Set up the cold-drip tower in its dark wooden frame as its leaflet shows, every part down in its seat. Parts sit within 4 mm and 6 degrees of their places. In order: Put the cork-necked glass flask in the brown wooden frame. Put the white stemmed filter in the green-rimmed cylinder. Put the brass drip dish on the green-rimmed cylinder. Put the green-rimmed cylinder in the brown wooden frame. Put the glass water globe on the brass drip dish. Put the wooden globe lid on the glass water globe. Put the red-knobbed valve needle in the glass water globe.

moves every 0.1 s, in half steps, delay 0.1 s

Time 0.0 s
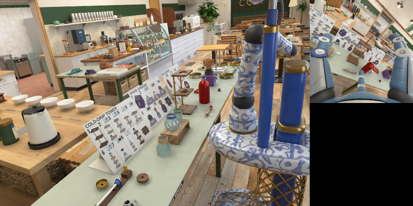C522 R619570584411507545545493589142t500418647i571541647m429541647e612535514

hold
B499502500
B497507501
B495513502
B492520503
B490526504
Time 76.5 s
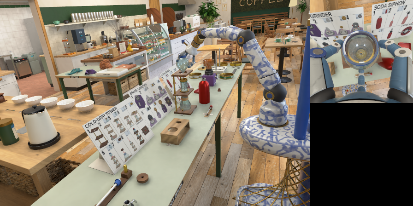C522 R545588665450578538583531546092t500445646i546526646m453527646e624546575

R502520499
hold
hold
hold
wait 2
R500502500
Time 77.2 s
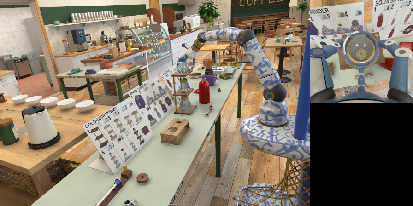C522 R545593665450578538583531546092t500445646i546526646m453527646e624545575

R499508498
R499510498
R502510499
R500514500
R500516500i475486496m523486497
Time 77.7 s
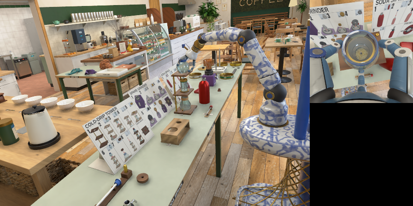C522 R545595665449577538583531547092t500444646i547525646m453526646e624545574

R498498501500500500500
hold
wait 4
Rt500513499i484491498m515491498
Rt500503500i496498500m504498500
Rt500499500i501500500m499500500
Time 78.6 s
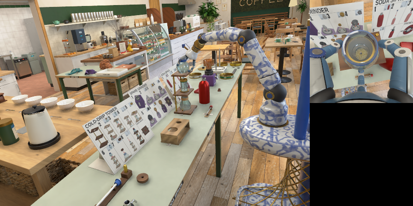C522 R545595665449577538583531546094t500444646i546526646m452527646e624545574

Rt500498500i501500500m499500500
Rt500498500i502500500m499501500
Rt500498500i502501500m499501500
R500502500t500494500i507504500m495503500
Rt500496500i506504500m495503500
Ri504503500m497503500
Rm497503500
Rm497503500
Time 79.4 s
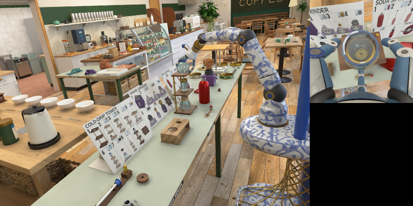C522 R545595665449577538583532546106t500438646i554531647m448529646e624545574

Rm496503500
Rm496503500
Rm496504500
Rm495504500
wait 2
R510486493m494505499
R522468485
R530444477500500500500m498502499
R532432476m502498500
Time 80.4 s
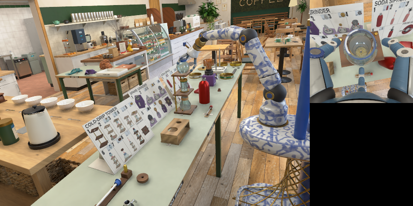C522 R548590663449577538583532546111t500438646i554531647m443534646e626544573

R529428478
R522434478t500503500i497499500m503498500
R508456468500498500500t500509500i492496500m507496500
R495482453500496500500t500511500i489494500m511493500
R481504433500494500500t500509500i490494500m511493500
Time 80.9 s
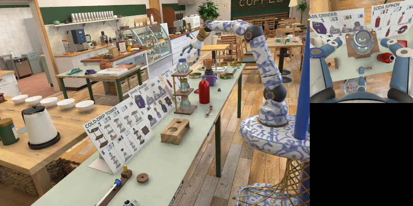C522 R553575656449577538582532547100t500443646i549529647m449530646e630540566

R470518416502490499500t500506500i496497500m505497500
R464530406503486498500t500504500i497498500m505497500
R461536403503482498500t500494500m501499500
R460540404503478498500t500501500i491495499m510494499
R458542405503476498500t500503500i499499500m502499500
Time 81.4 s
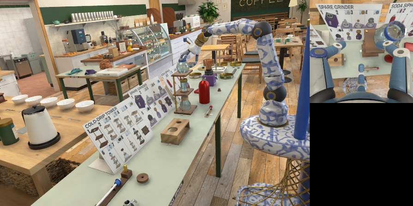C522 R544582633445576534577529557083t500448646i542524647m458524646e636535555

R459544407506474498500t500507500i495497500m505497500
R459546407506474498500t500503501i503502501m497502501
R459548407507472500500t500501500
R457548408507470500500i503502500
R460548409507468500500
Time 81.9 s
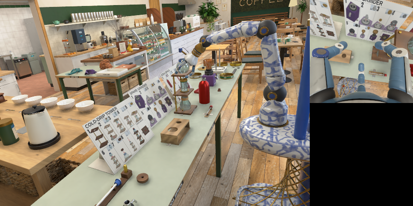C522 R531595606438575524559524577077t500453647i540523647m460523647e638534548

R461550410507468500500
R459550410507468500500
R459550410510468501500
R460550409511466502500
R461550410509466503500
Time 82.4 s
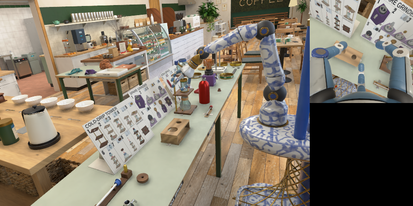C522 R521607584433573513536517592078t500453646i541523647m459523647e636534547

R461550410508466502500
R460550411511466502500
R459550407511466502500
R459550407509466503500
R460548409511468505500
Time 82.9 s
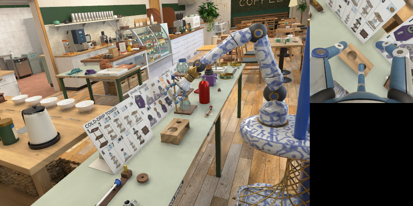C522 R510622558430572497503508600078t500453646i541523647m459523647e625537550

R460548409512468504500
R462548408512466504500
R460548409511466505500
R459546410512468507500
R459546407512468507500
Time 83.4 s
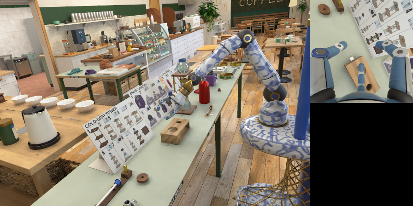C522 R500633536431570485477497597078t500453646i541523647m459523647e613542552

R459548407513468505500
R459546410513468505500
R457544408513468505500
R459544407512468507500
R457544408513468508500
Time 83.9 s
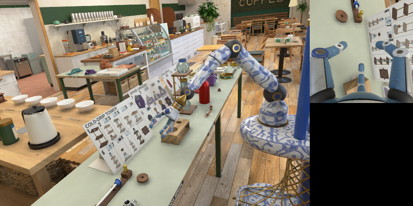C522 R488647508434570473448483584078t500453646i541523647m459523647e594555546

R457544408513468508500
R457542408514468507500
R457540408514470507500
R459538414514472507500
R462534422512474507500
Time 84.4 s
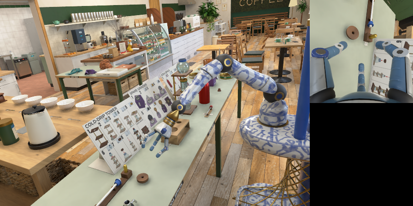C522 R479657486438570464430471565078t500453646i541523647m459523647e582568537

R471526442509480506500
R482516462506488506500e480538485
R490506482
R497502495501498502500
hold
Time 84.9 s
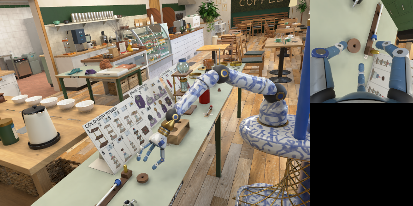C522 R473662475441571461423465553078t500453646i541523647m459523647e576580530

hold
R488518493
R476538485
R466558477
R463562477498502501500
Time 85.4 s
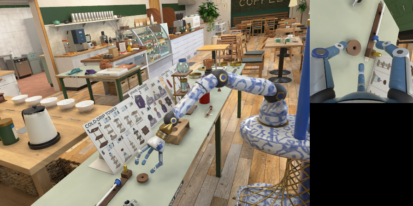C522 R469669472441571461423465553078t500453646i541523647m459523647e572588527

R469554480
R478540486
R488520493
hold
hold
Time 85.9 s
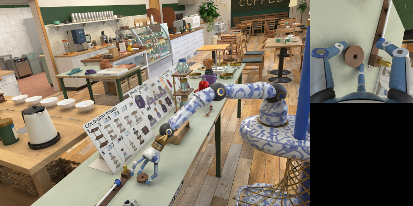C522 R464678469441571461423465554078t500453646i541523647m459523647e570601523

Rt500503500i498499500m502499500
R500500500t500505500i496498500m504498500
Rt500505500
Rt500505500i496498500m504497500
Rt500505500i496497500m505497500
Rt500505500i496497500
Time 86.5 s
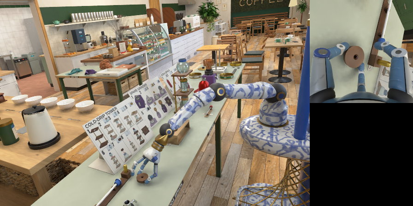C522 R464678469440570461423465554069t500458646i537522647m463522647e570601523

Rt500499500i496497500m500500499
Rt500499500i495498500m499500500
Ri495498500
Ri495498500
Ri496497500
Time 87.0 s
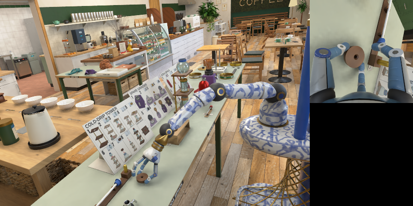C522 R464678469440570461423465554064t500459647i530518647m463522647e570601523

Ri496497500
Ri496497500
Ri496498500
Ri495498500
Ri495498500
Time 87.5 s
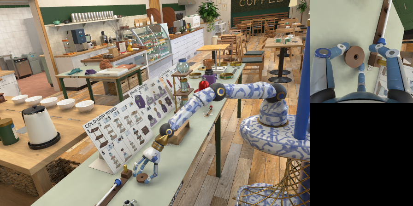C522 R464678469440570461423465554059t500459647i525514647m463522647e570601523

Ri496497500
Ri496497500
Ri496497500
Ri495498500
Ri495498500
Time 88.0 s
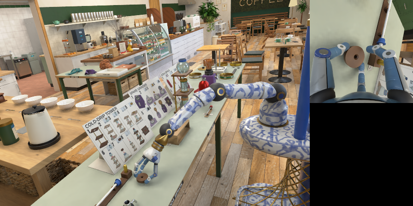C522 R464678469440570461423465554054t500459647i518510647m463522647e570601523

Ri495497500
Ri495497500
Ri495497500
Ri495497500
Ri495497500
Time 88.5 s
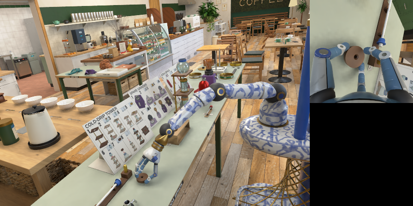C522 R464678469440570461423465554050t500459647i512507647m463522647e570601523

Ri495497500
Ri495497500
Rt500503499i497498498m503498499
Rt500508499i493496495m509494498
Rt500512497i489493491m515491496
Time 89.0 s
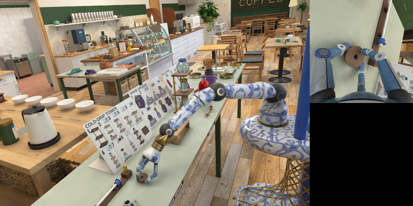C522 R464678469440570461423465554044t500459647i505503647m463522647e570601523

Rt500512497i489494492m515490496
Rt500512497i492495495m513489496
Ri497498499m511487496
Ri498499500m511486496
hold
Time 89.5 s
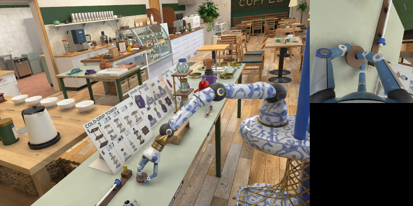C522 R464678469440570461423465554038t500463646i496498640m468522646e570601523

hold
R501478502
R504456507i499500499m511485496
R514446524500504500500
R524450546500508500500m510484496
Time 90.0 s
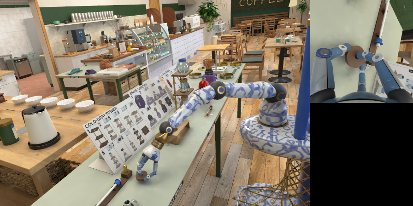C522 R465673470440570461424465554039t500463646i496497640m467522646e571594525

R534452569500510500500
R541452583502514499500
R544452591501516497500
R545450592501516497500i500501501m510484496
R546450594502516499500
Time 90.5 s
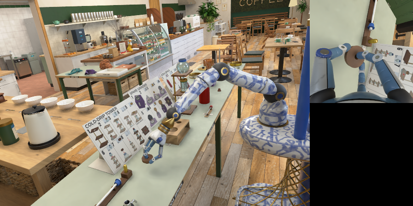C522 R473661487436570468430465562039t500462646i495497640m467521646e578575533

R545450592502516499500i498498499m511485496
R545452592499516498500
R544452594499516498500
R545450592502518499500i499500499
R544448591502518499500
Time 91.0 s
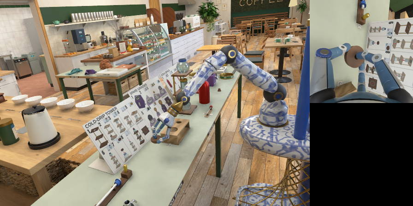C522 R485648512432570477439465571040t500462646i495497640m466521647e592557544

R544448591502518499500
R544448594501518497500
R544448594499518498500
R544448594500518500500i500501500m511484495
R543446592502520499500
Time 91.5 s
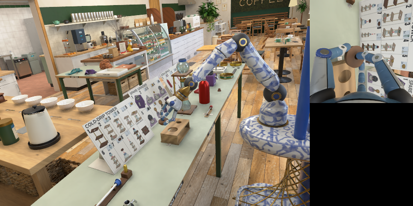C522 R497635536430570488451465580040t500462646i495497640m466521647e608545550

R543446589502520499500
R541446590500520500500i499498499m511485496
R541446593499520498500
R541444593499520498500
R543444592502520499500i500501500
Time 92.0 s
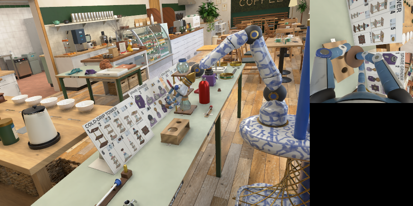C522 R508621560429570501466465587040t500462646i494497639m466520647e624538552

R543446592502520499500
R541446590500522500500
R541444590500522500500i499499499
R541444590500522500500
R541446590502522499500
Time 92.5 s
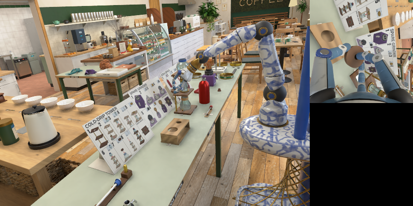C522 R520605586431570515485465592040t500462646i494497639m466520647e637534548

R540446591502522499500i501501501
R540444591500522500500
R541446590500522500500
R541448590500524500500i499499499
R541448590500524500500
